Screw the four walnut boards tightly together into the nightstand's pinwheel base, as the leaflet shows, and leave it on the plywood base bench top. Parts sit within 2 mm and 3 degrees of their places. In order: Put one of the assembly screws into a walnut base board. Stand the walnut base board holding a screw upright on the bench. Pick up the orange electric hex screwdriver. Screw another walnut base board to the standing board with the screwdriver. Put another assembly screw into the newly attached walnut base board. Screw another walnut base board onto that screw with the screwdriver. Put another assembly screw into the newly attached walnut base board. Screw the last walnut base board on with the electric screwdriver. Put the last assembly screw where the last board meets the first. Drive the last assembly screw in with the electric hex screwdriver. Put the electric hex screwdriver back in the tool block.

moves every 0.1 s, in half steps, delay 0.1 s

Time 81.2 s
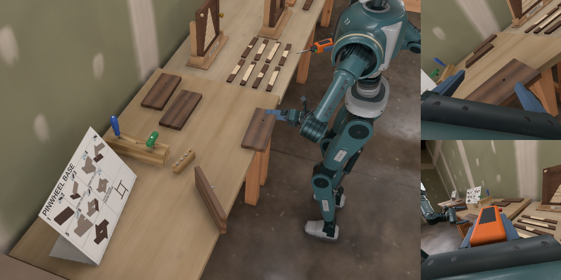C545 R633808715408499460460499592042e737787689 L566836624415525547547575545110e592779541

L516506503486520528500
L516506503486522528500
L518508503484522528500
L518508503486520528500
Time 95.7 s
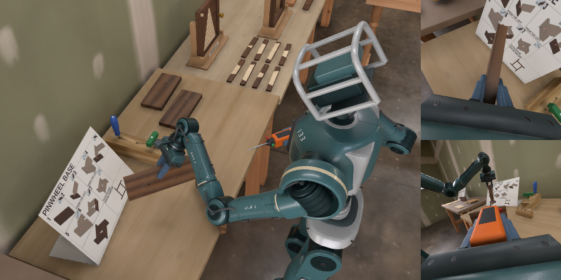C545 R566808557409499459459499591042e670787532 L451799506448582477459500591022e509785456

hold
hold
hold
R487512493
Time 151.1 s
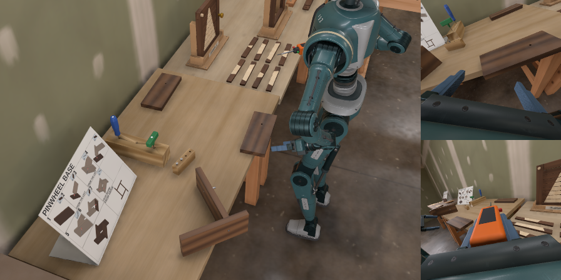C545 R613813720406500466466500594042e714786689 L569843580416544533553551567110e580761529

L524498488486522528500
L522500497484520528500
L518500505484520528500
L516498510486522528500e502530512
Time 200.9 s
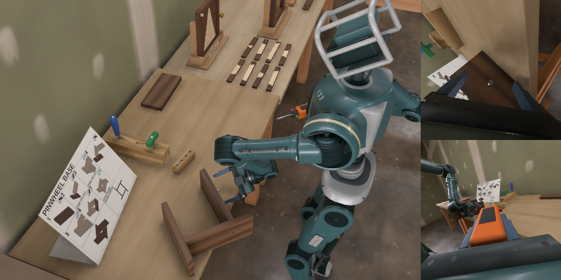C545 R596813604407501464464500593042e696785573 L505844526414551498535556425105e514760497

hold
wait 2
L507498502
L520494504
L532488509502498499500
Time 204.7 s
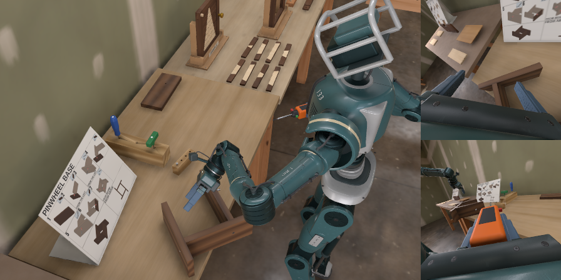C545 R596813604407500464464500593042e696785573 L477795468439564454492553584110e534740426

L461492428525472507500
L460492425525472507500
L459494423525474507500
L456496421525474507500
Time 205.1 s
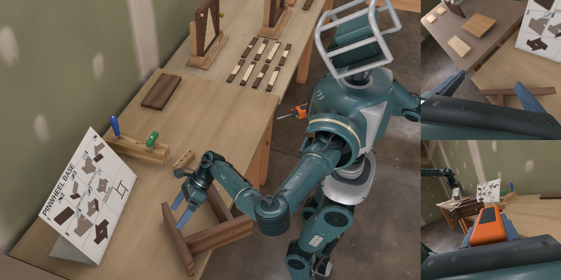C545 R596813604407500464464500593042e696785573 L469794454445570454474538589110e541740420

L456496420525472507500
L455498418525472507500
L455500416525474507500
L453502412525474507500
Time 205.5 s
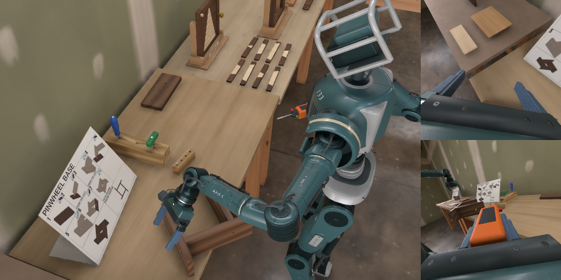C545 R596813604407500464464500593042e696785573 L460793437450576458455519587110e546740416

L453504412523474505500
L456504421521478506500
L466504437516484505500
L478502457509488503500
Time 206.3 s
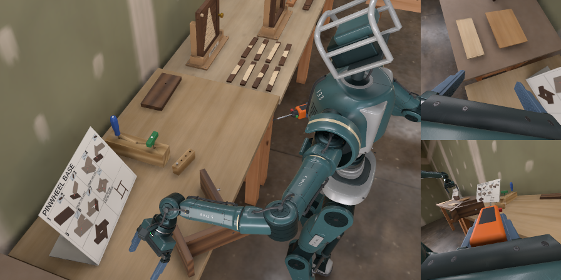C545 R596813604407500464464500593042e696785573 L449794415454581463437500578110e546740416

B501499497
B504495486
B508488472
B512482457
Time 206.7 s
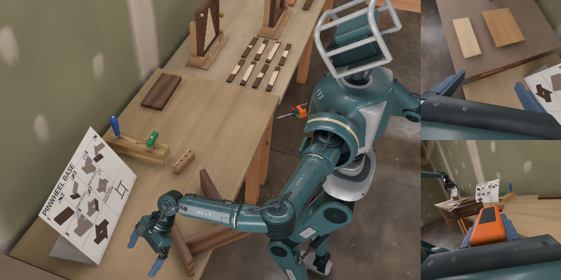C545 R599813607405501468468500595042e697785573 L444795424453581465440500580110e541740422

B515476445
B517472435
B518469429
B518469426
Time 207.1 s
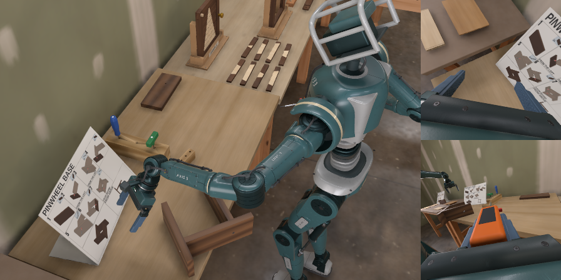C545 R610813621401501483483500599042e701785572 L429794464448581473453500588110e527740442

B518469426
B518471430
B516474438
B513478448
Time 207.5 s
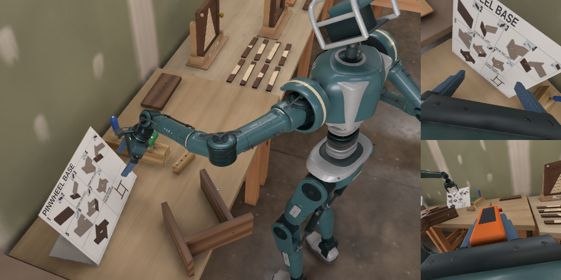C545 R628813637400501504504500600042e707785569 L418794522443581484473500596110e509740480

B510483460
B507489474
B504495488
B504498491
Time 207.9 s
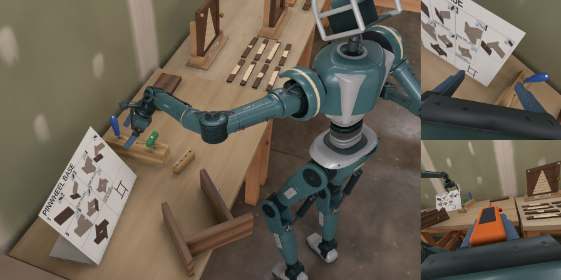C545 R639813643401500515515500599042e710785567 L418794551442581490483501599110e503740503

B508497481
B515492465
B522488450
B527485439
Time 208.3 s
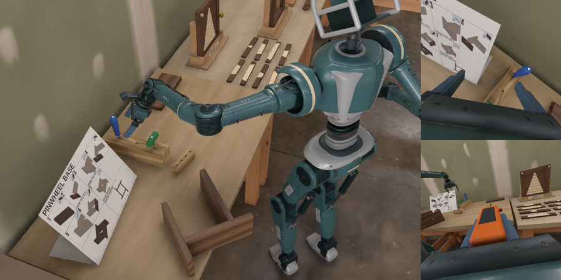C545 R645813647403501524524500597042e709785566 L417794576441581496493500600110e497740522

B529483431
B531482426
B531481425
B531482427
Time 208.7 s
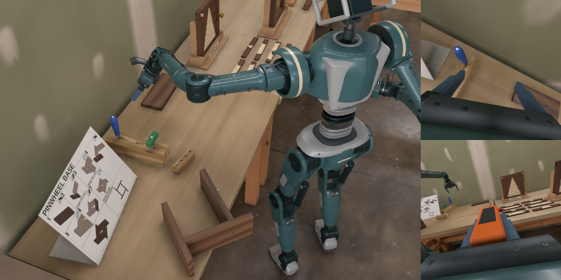C545 R660813656410501544544500590042e706785562 L422794634442581508514500599110e489740565

B528483433
B525486442
B520489453
B514492466
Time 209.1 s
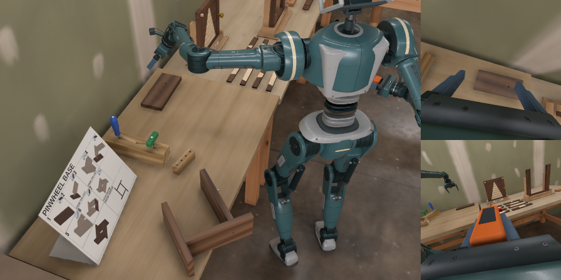C545 R675813661419501559559500581042e703785561 L437794682444581518531501595110e490740601

B508496480
hold
hold
hold
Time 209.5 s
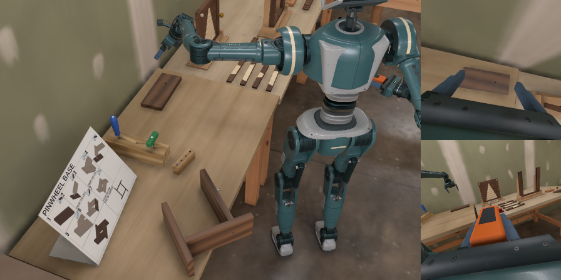C545 R678813661421501562562500579042e703785560 L441794690445581520534501594110e491740608

hold
hold
hold
hold
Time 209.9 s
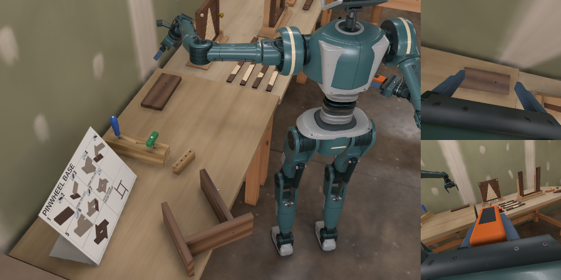C545 R678813661421501562562500579042e703785560 L440794690445581520534500594110e491740608

L500522500
L500546500
L500570500
L501586497
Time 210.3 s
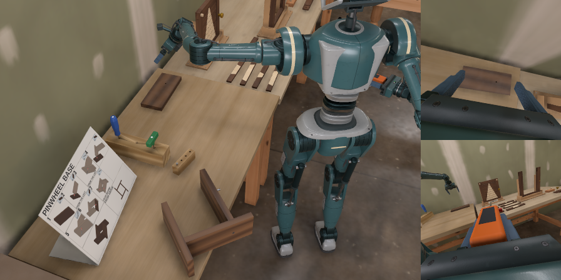C545 R678813661421500562562500579042e703785560 L440800690445581520534500594110e491741609

L501598497
L501600497
L501598497
L501592497
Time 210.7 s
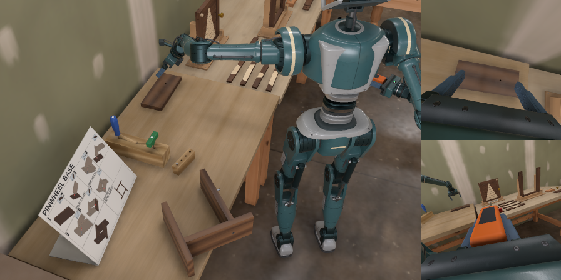C545 R678813661421501562562500579042e703785560 L440821690444581520534501594110e492744614

L501576497
L501558497
L502532499
hold
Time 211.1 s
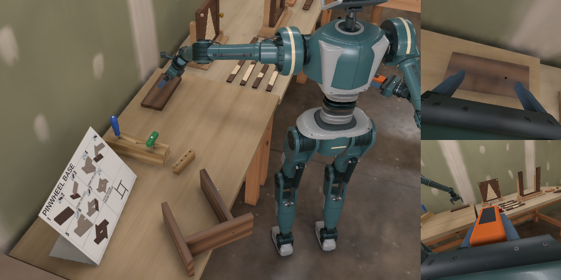C545 R678813661421501562562500579042e703785560 L440836690444581520534501594110e493750621

hold
hold
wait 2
L481510506499498498500e505504523
L462524514499496498500e514516544
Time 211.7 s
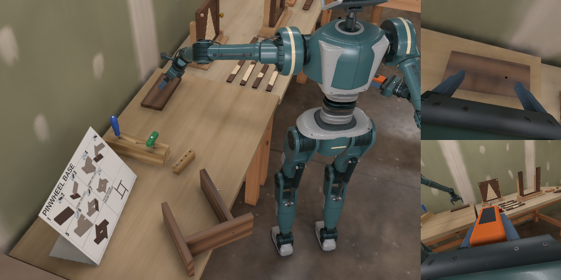C545 R678813661421501562562500579042e703785560 L441836690444581520534500594110e493750621

L448534521e521536560
L441542520500496500500e534554569
L452542519
L469542514
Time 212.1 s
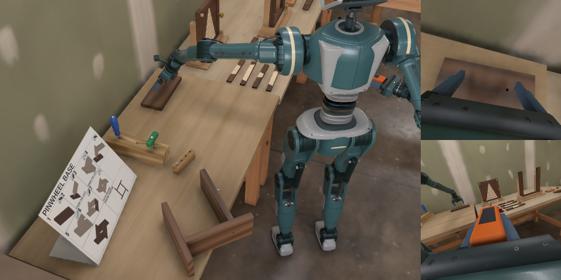C545 R678813661421501562562500579042e703785560 L429843694445581518532500595110e500760636

L485538507
L494532500
L498524501
L501528497
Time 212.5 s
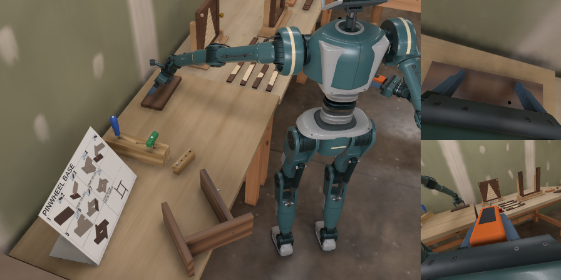C545 R678813661421500562562500579042e703785560 L426849696444581519532499595109e506769642

L506530498498500501500
L514532491
L530534482
L545534471496502495500
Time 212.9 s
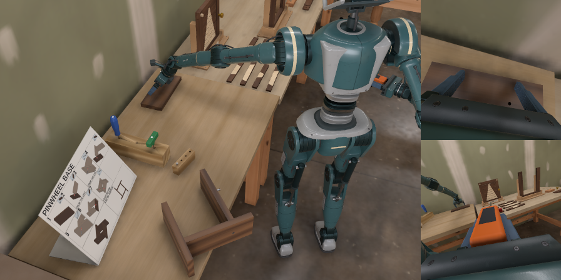C545 R678813661421500562562500579042e703785560 L426848696442579520531499595109e504767640

L562534457
L570534451
L572534448496502493500e473462454
L569534447
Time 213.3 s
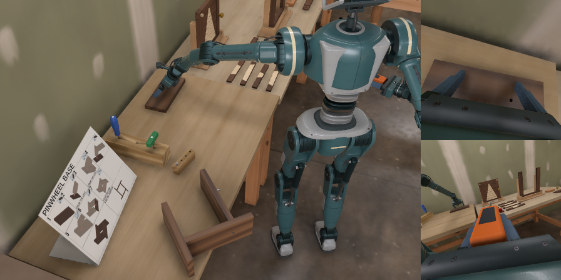C545 R678813661421500562562500579042e703785560 L436849689442578521532499595109e496756629

L571532444
L568532443495502491500
L566532444495504491500
L566532444
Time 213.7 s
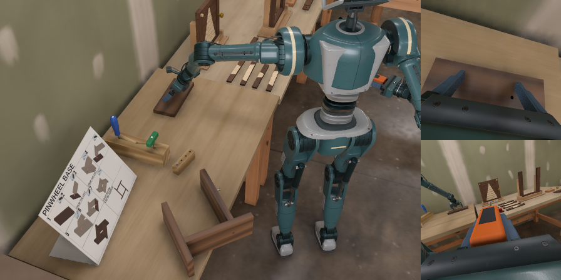C545 R678813661421500562562500579042e703785560 L448849680442578521533499594109e493751619

L567530441
L566530444
L566530444
L566530444495502491500
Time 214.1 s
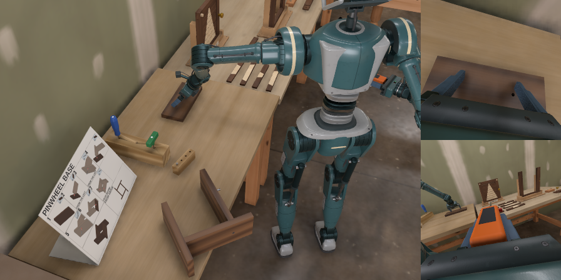C545 R678813661421500562562500579042e703785560 L458849672442578522534499594110e492749612

L566530442
L567528441
L567528441
L568528443494502489500
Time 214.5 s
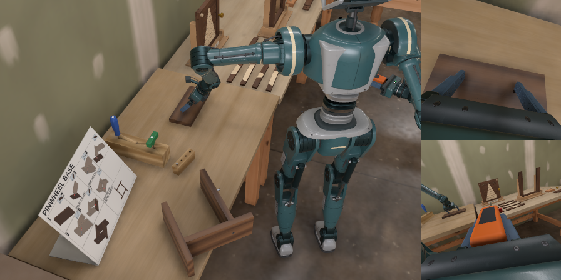C545 R678813661421500562562500579042e703785560 L471849662442578523535499593109e491747605

L566528444
L562528445
L555526449
L546526458
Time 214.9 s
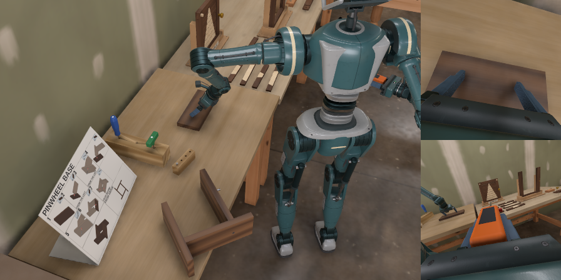C545 R678813661421500562562500579042e703785560 L482850653442578523537499593109e491747602

L531526471495500491500
hold
hold
L512526486
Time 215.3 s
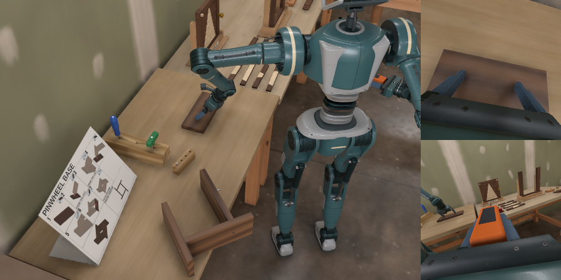C545 R678813661421500562562500579042e703785560 L486850650442578523536499593109e491747602

hold
hold
hold
hold
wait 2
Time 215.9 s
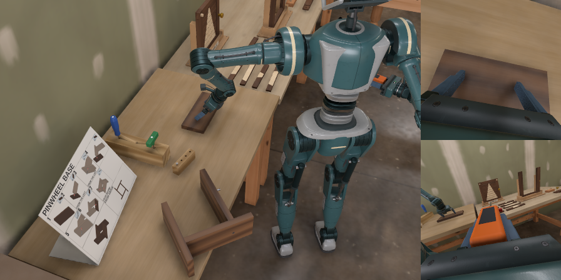C545 R678813661421500562562500579042e703785560 L485850650442578523536499593110e491746602

hold
L512524492
L508514493
L503500497
L503476503
L507452515497504497500
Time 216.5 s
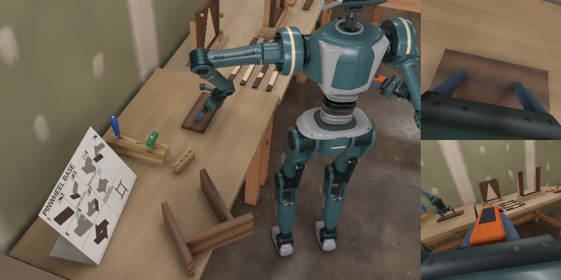C545 R678813661421501562562500579042e703785560 L486848650445581522536500593110e491745599

L523454545500512500500
L542476575500522500500
L552490593500526500500
L555492596500528500500
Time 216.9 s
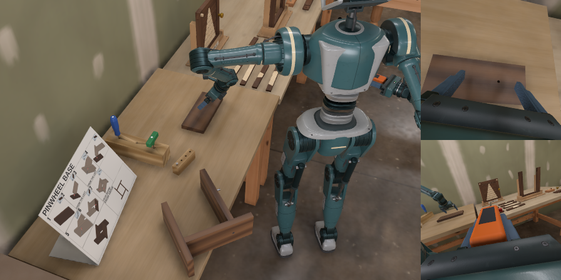C545 R678813661421501562562500579042e703785560 L493841664448581529548500587110e491746603

L555492596500528500500e502520566
L556492598500528500500
L556492598502526499500
L557494595501526497500
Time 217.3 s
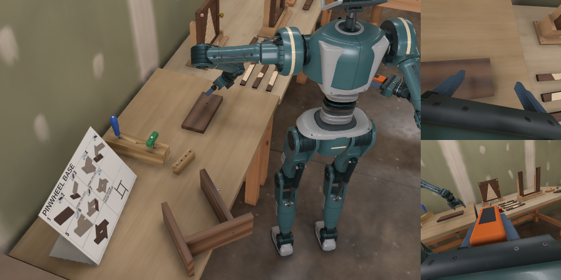C545 R678813661421501562562500579042e703785560 L503840682454581537563501577110e492749613

L560494597500528500500
L560494597500528500500
L558494597500528500500
L556492598502528499500e529506571
